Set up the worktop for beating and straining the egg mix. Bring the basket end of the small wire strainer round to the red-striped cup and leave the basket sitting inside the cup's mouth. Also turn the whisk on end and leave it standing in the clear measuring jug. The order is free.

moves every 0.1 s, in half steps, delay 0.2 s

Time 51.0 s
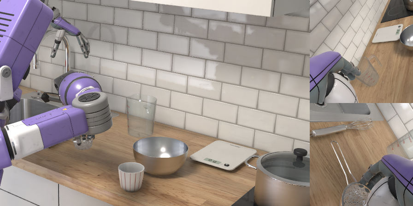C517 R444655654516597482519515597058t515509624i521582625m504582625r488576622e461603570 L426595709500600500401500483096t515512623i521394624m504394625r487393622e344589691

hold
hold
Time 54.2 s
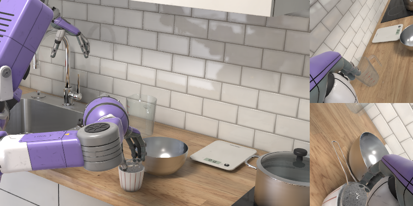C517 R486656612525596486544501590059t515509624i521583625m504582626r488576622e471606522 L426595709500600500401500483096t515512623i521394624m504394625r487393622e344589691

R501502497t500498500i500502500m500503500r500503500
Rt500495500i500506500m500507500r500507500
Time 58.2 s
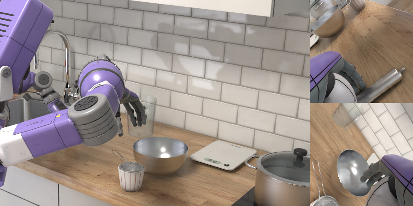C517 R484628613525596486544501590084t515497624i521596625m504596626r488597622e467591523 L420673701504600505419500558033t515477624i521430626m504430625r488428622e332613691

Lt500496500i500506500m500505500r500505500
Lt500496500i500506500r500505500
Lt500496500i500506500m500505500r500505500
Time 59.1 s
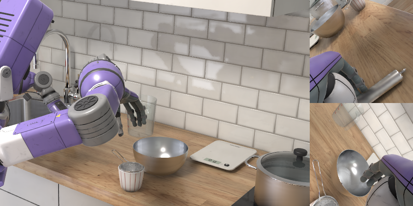C517 R484628613525596486544501590084t515497624i521596625m504596625r488597622e467591523 L420672701504600506419500558019t515473624i521439626m504440625r488440622e332613691

Lt501487497i500506498m500501499
Lt501484496i500508497m500502498r500502499
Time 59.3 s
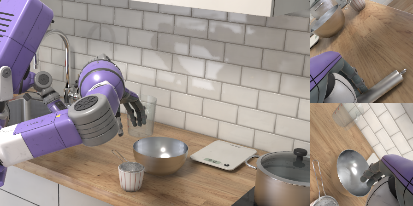C517 R484628613525596486544501590084t515497624i521596625m504596626r488597622e467591523 L420672701504600506419500558019t515474624i521439626m504441626r488443622e332613691

L500498500r500503499
L500488500i499508498m500504499
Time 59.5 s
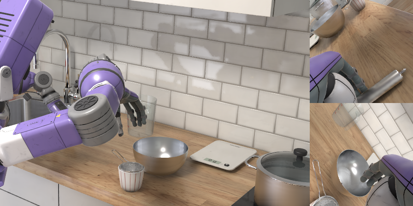C517 R484628613525596486544501590084t515497624i521596625m504596626r488597622e467591523 L420672701504600506419500558016t515471624i521440625m504440625r487443622e332613691

L500476500
L499458498r501504499
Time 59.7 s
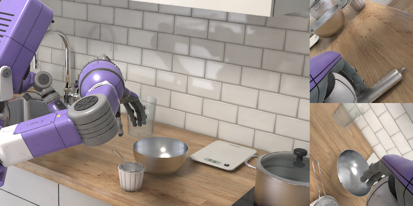C517 R484628613525596486544501590084t515497624i521596625m504596626r488597622e467591523 L420672701504600506419500558016t515471624i521440625m504440625r487443622e332613691

L500446500i500509497
L500446500e500502500
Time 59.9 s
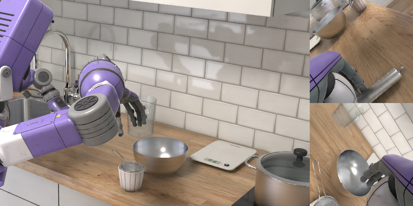C517 R484628613525596486544501590084t515497624i521596625m504596626r488597622e467591523 L420669701504600506419500558016t516471624i521440626m504441625r487443622e332613691

L500450500
L500462500
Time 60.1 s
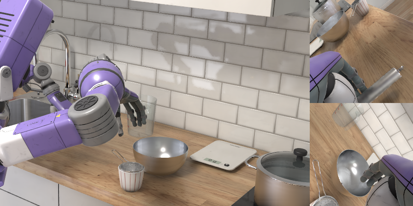C517 R484628613525596486544501590084t515497624i521596625m504596626r488597622e467591523 L420663701504600506419500558016t516471624i521440626m504441625r488444622e332612690

L500474500
L502486499
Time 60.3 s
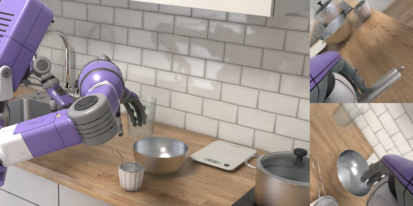C517 R484628613525596486544501590084t515497624i521596625m504596626r488597622e467591523 L420659701504600506419500558016t516471624i521440626m504441625r488444622e332612690

hold
L500500500
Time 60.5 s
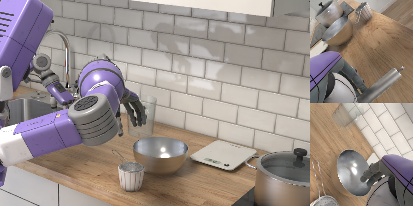C517 R484628613525596486544501590084t515497624i521596625m504596626r488597622e467591523 L420655701504600506419500558016t516471624i521440626m504441625r488444622e332612690

hold
L500498500
L503482501499498498500
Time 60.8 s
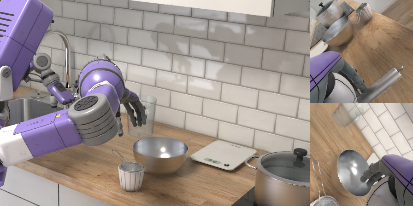C517 R484628613525596486544501590084t515497624i521596625m504596626r488597622e467591523 L420655701503600505419500558016t516471624i521440626m504441625r488444622e332612690

L508464502495496496500t499486496m500502499
L515440504490492492500
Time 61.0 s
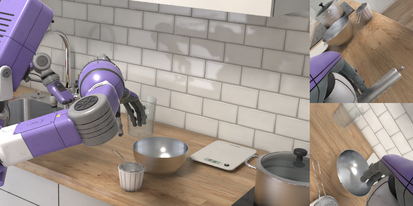C517 R484628613525596486544501590084t515497624i521596625m504596626r488597622e467591523 L420654701504600505419500558016t516471624i521440626m504441625r488444622e332612690

L521420505488490489500
L522406504486488487500
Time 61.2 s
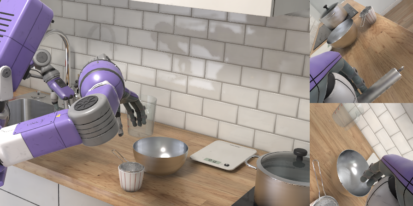C517 R484628613525596486544501590084t515497624i521596625m504596626r488597622e467591523 L421649701505600503418503556016t516471624i521440625m504441625r488444622e332612691

L524402503485488489500
L525400505485486489500
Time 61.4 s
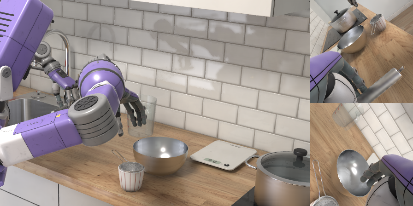C517 R484628613525596486544501590084t515497624i521596625m504596626r488597622e467591523 L424640701510600498415509553016t516471624i521440625m504441625r488444622e334611692

L529402504484486487500
L535408505481486484500
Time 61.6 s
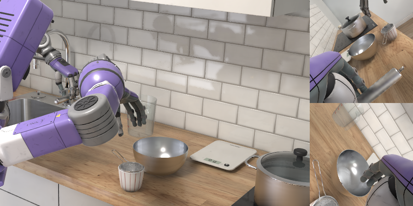C517 R484628613525596486544501590084t515497624i521596625m504596626r488597622e467591523 L427629701514599493414516548016t516471624i521440625m504441625r488444622e336611693

L546412507480482482500e543506524
L557424509477480482500
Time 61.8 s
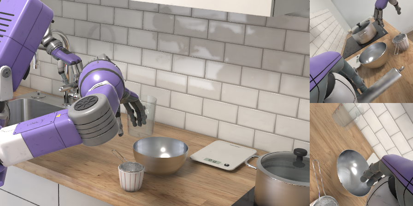C517 R484628613525596486544501590084t515497624i521596625m504596626r488597622e467591523 L430618702520597487412523542016t516471624i521440625m504441625r488444622e340610695

L570434510475478478500
L582452509471478476500
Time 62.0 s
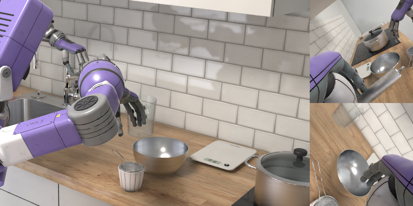C517 R483628613525596486544501590084t515497624i521596625m504596626r488597622e467591523 L436608702527594481411532533016t516471624i521440625m504441625r488444622e344611698

L592468509470476474500
L597486513470474474500t498486496r500504498
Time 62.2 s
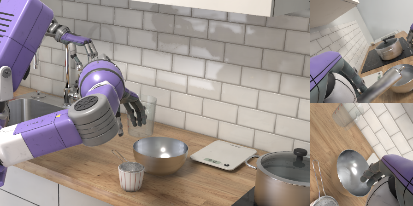C517 R484628613525596486544501590084t515497624i521596625m504596626r488597622e467591523 L444602703536590475412542522016t516471624i521440625m504441625r488444622e350611700

L596500511473474475500
L595506510472474473500
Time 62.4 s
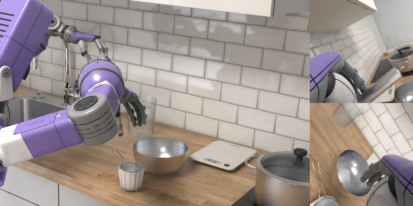C517 R483628613525596486544501590084t515497624i521596625m504596626r488597622e467591523 L452599703544584469414550512016t516471624i521440625m504441625r488444622e354612702

L589506509472474473500
L582508509470472474500
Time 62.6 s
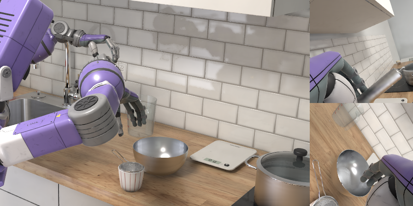C517 R484628613525596486544501590084t515497624i521596625m504596626r488597622e467591523 L466598705557574464420559495016t515471624i521440625m504441625r487444622e357613703

L572508506470472474500
L559508505472474473500
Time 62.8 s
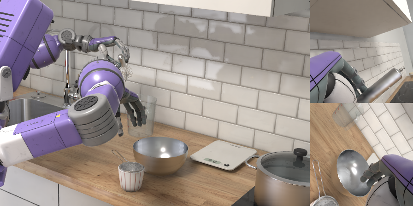C517 R484628613525596486544501590084t515497624i521596625m504596626r488597622e467591523 L476598705567564462427565480016t515471624i521440625m504441625r487444622e360613704

L547508504474476477500
L528506502483484485500
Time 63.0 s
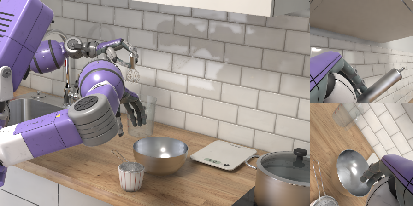C517 R484628613525596486544501590084t515497624i521596625m504596626r488597622e467591523 L484598706576553462436568465016t515471624i521440625m504441625r487444622e362614704

L512502499492492491500
L502500503494494495500
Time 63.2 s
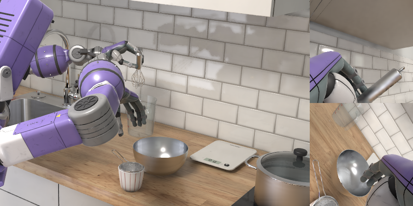C517 R484628613525596486544501590084t515497624i521596625m504596626r488597622e467591523 L489599707583543464444569454016t515471624i521440625m504441625r487444622e364614705

Re498500501 L498502508495494496500e492468496
L504502502497496495500e498452490
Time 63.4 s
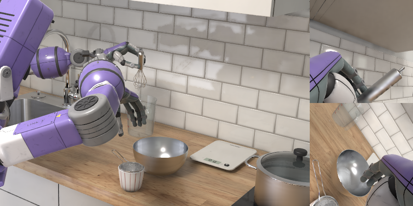C517 R484628613525596486544501590084t515497624i521596625m504596626r488597622e467591523 L490599707585540465447569451016t515471624i521440625m504441625r487444622e364613705

L508500494498498497500e503454493
Le505478497
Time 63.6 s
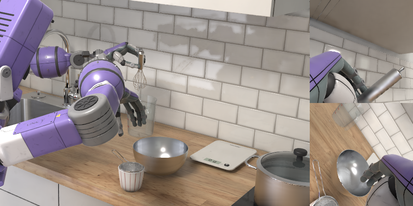C517 R484628613525596486544502590084t515497624i521596625m504596626r488597622e467591523 L490599708586538466449569449016t515471624i521440625m504441625r487444622e364610704

L502502499
hold
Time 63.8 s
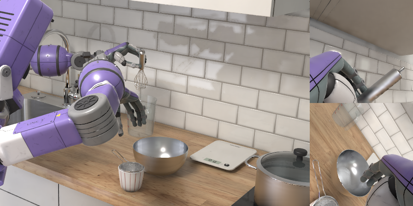C517 R484628613525596486544501590084t515497624i521596625m504596626r488597622e467591523 L490598707587537466450569448016t515471624i521440625m504441625r487444622e364605703

hold
L501510504497500502500
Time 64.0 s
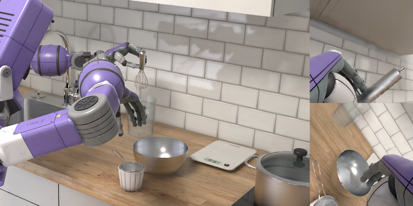C517 R484628613525596486544501590084t515497624i521596625m504596626r488597622e467591523 L491599707586537466450569448016t515471624i521440625m504441625r487444622e364604703

L502526510491500501500
L502548520486500500500
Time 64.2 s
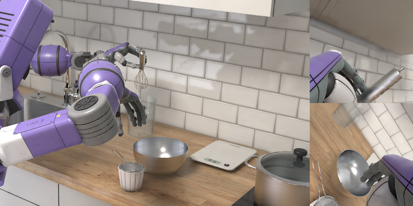C517 R484628613525596486544501590084t515497624i521596625m504596626r488597622e467591523 L491599707586537466450569448016t515471624i521440625m504441625r487444622e364604703

L501566526480498502500
L501572529477498502500
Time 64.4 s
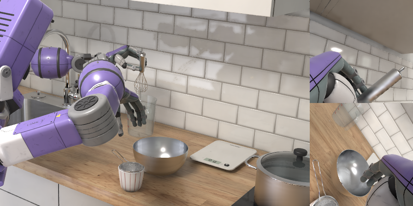C517 R484628613525596486544501590084t515497624i521596625m504596626r488597622e467591523 L491603708586536464450566445016t515471624i521440625m504441625r487444622e364607704

L501574529477498502500
L499570527480500502500
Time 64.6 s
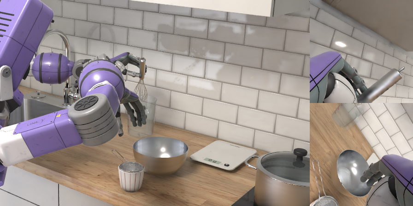C517 R484628613525596486544501590084t515497624i521596625m504596626r488597622e467591523 L491610711586534462450561439016t515471624i521440625m504441625r487444622e365609704

L499566527481500501500
L501556519486500500500
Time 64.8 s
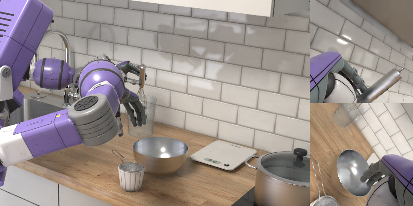C517 R484628613525596486544501590084t515497624i521596625m504596626r488597622e467591523 L491618714586531460449556434016t515471624i521440625m504441625r487444622e365611705

L501546512490500500500
L500534507496498501500
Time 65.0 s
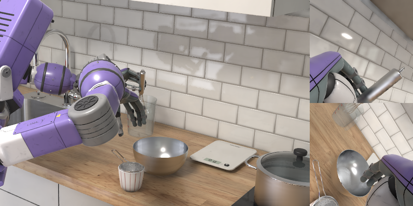C517 R484628613525596486544501590084t515497624i521596625m504596626r488597622e467591523 L491623716586529458449552431016t515471624i521440625m504441625r487444622e367613705

L499526503t498487497
L498514501500500500500t499494499i500504499m500501500r500502499
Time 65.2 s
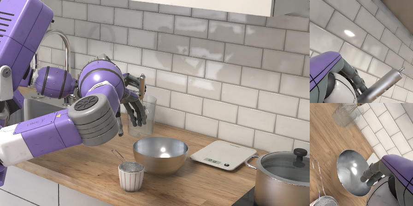C517 R484628613525596486544501590084t515497624i521596625m504596626r488597622e467591523 L491629718586527457449549429016t515471624i521440625m504441625r487444622e368614705

L500506500t501500500i500499500m500499500r500499500
Lt500501500
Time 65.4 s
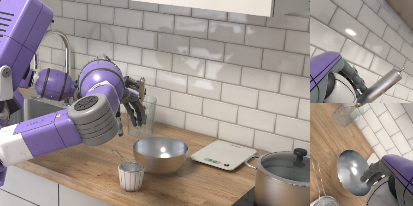C517 R484628613525596486544501590084t515497624i521596625m504596626r488597622e467591523 L491632718586527457449549429016t515472625i521440625m504441625r487444622e368615705

Li500498500m500498500r500498500
Lt500501500i500498500m500497500r500498500
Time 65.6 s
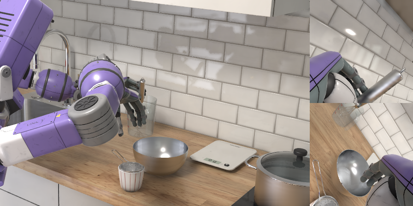C517 R484628613525596486544501590084t515497624i521596625m504596626r488597622e467591523 L491632718586527457449549429018t516473625i521439626m504441625r487443622e368615705

Lt500503499i500496500m500496500r500496500
Lt500506500i500492500m500491500r500489500
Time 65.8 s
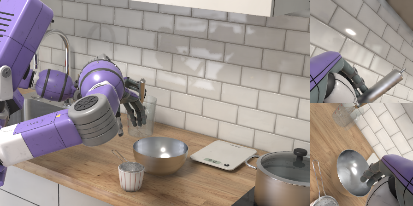C517 R484628613525596486544501590084t515497624i521596625m504596626r488597622e467591523 L491632718586527457449549429020t515473625i521438626m504440625r487442622e368616705

Lt500504500r500488500
Lt500501500
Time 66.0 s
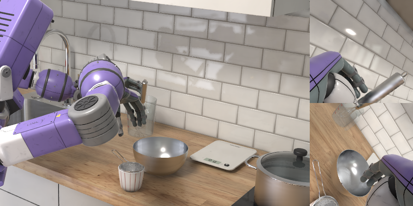C517 R484628613525596486544501590084t515497624i521596625m504596626r488597622e467591523 L491632718586527457449549429024t515475624i521436626m504437625r487440622e368616705

hold
hold
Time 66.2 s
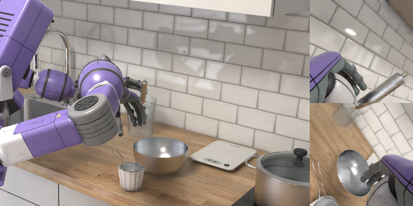C517 R484628613525596486544501590084t515497624i521596625m504596626r488597622e467591523 L491632718586527457449549429032t515478625i521431626m504431625r487431622e368616705

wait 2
L487496506t500503500i500497500m500497500r500497500
L475490513t500506500i500493500m500493500r500493500
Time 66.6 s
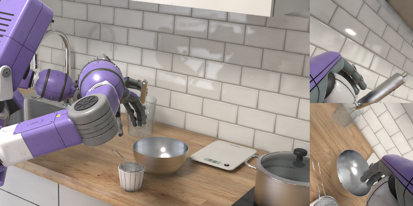C517 R484628613525596486544501590084t515497624i521596625m504596626r488597622e467591523 L491632718586527457449549429032t515477624i521430626m504430625r487429622e368616705

L464484518
L454478522
